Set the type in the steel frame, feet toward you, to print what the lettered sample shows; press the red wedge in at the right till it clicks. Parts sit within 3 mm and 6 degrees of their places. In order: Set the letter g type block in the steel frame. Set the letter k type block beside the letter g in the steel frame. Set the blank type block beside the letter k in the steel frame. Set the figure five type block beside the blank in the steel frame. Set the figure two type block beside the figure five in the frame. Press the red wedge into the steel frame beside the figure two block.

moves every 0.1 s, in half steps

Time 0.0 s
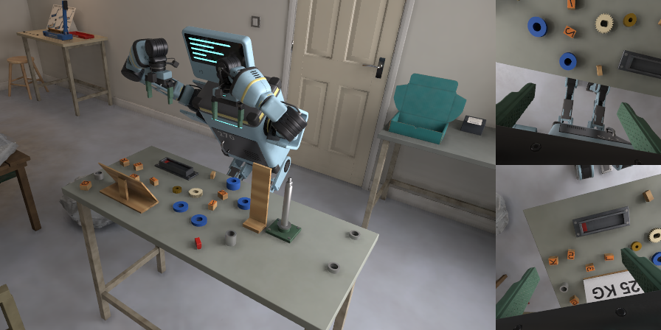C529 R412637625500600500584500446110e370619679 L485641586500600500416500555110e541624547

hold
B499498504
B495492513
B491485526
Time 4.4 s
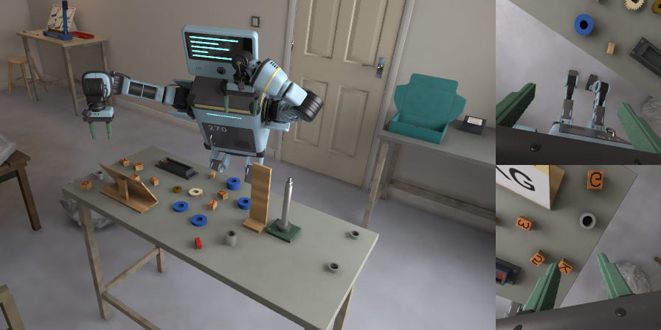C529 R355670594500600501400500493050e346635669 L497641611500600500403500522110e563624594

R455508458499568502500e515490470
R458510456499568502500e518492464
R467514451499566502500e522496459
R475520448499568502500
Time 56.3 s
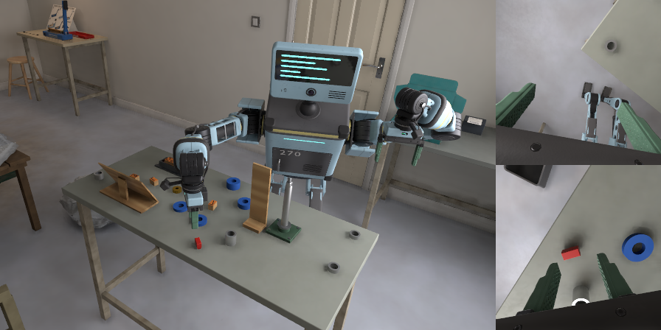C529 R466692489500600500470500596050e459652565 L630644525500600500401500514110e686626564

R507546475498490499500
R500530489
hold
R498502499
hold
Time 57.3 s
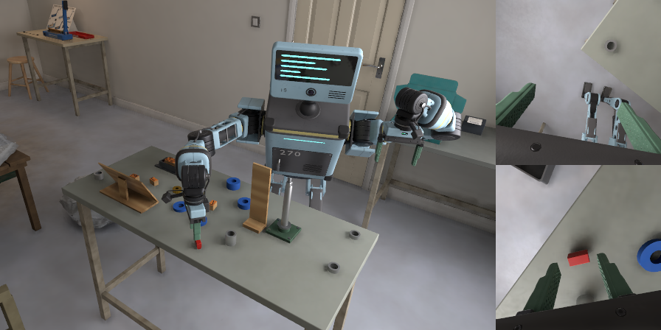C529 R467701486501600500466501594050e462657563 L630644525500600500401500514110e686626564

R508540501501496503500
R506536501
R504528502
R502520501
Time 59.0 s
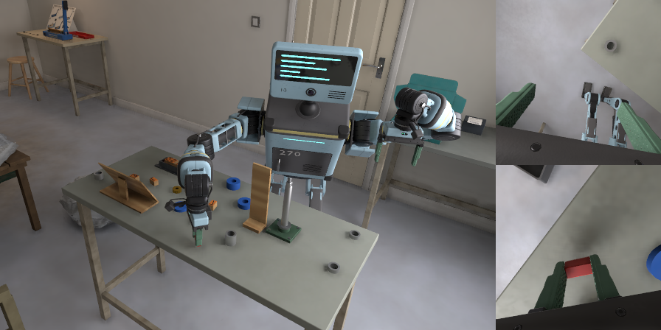C529 R469706487500600500465500594032e462659563 L630644525500600500401500514110e686626564

R494426513500508500500
R484426537500514500500
R474434560501516498500
R466448577501516498500
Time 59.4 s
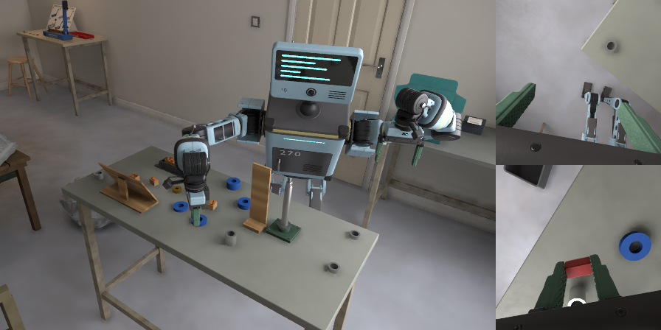C529 R465690494500600500473500596032e454653569 L630644525500600500401500514110e686626564

R462464586501518498500
R458478591501518498500e424486580
R458488595503516499500e431486583
R460494596503518499500e438502586
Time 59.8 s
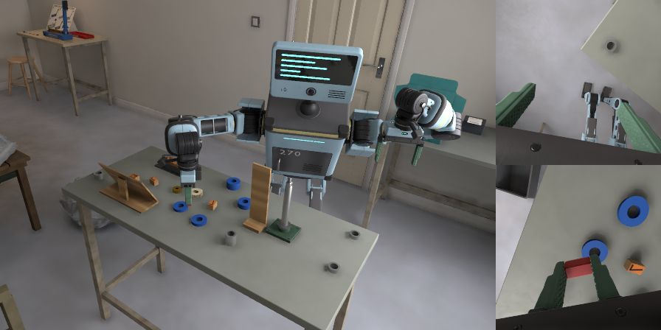C529 R457684514500600499486501599032e438651587 L630644525500600500401500514110e686625564

R458498595503518499500e445508585
R458500595503516499500
R458502595503518499500
R458502595501518498500
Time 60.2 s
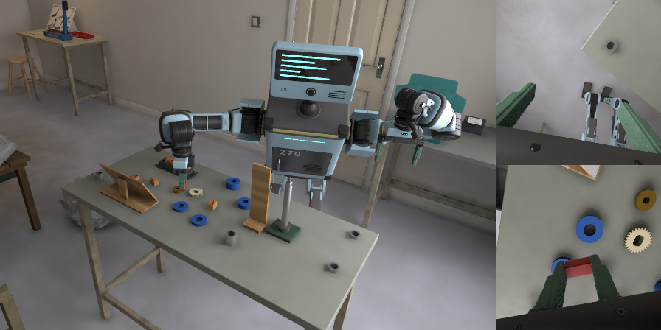C529 R448684535500600500500500600032e428653606 L630644525500600500401500514110e686625564

R458502595500516500500
R458500595502516501500
R458500595503518499500
R458500595501518498500
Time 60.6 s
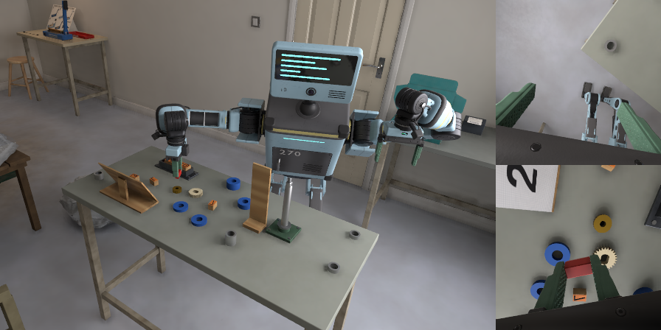C529 R439684556500600500513500599032e423655627 L630644525500600500401500514110e686625564

R458500595501518498500
R459500593502518501500
R457500593502516501500
R457502593500516500500
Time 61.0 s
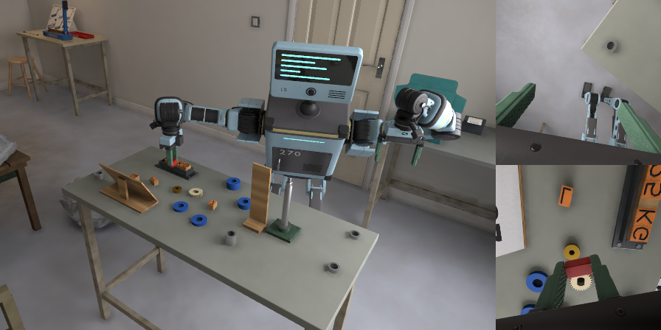C529 R430684577500600500526500597032e424657649 L630644525500600500401500514110e686625564

R459502593501518498500
R459504593501518498500e531486599
R459508593502516501500e541466605
R459512593502516501500e551450599
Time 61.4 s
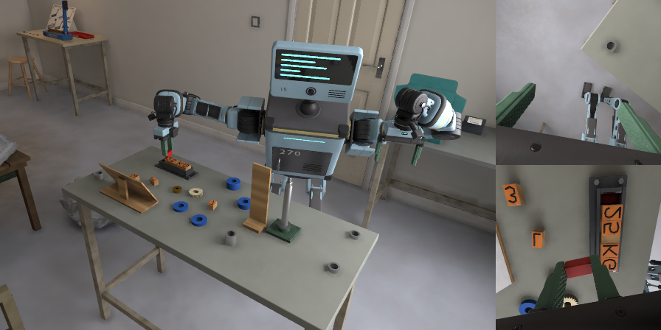C529 R422685599500600500538500592032e431654671 L630644525500600500401500514110e687625564

R461518590500518500500e558444591
R464528578499516502500e555456574
R471538566499514502500
R481542544500510500500
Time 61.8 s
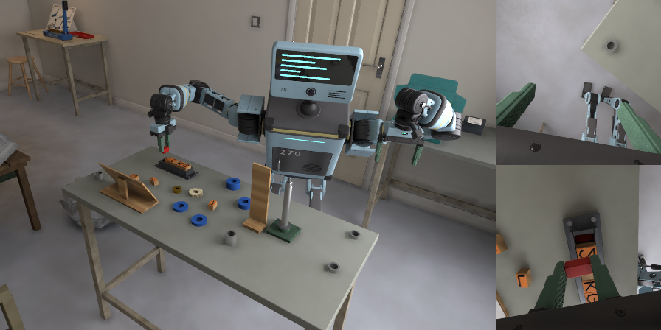C529 R414691616500600500549500587032e443646687 L630644525500600500401500514110e686625564

R490540522500508500500
R497524507
hold
R500500500
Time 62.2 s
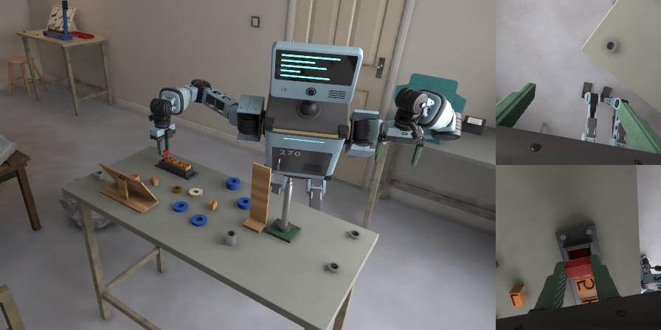C529 R413697619500600500552500585032e445646690 L630644525500600500401500514110e686625564

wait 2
R500504500
R502510501
R502518501
R502520501
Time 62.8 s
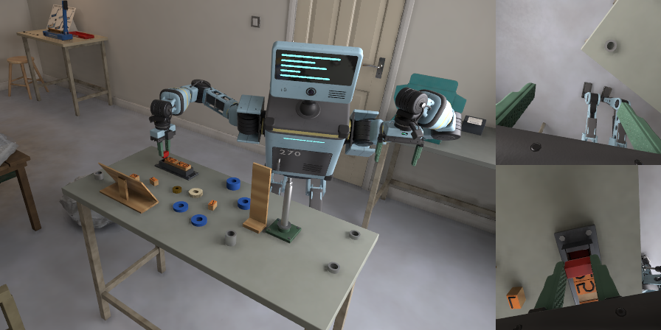C529 R413699619500600500552500585032e445646690 L630644525500600500401500514110e686625564

R500518500500502500500
R500516500
R500516500
R500516500e498508499
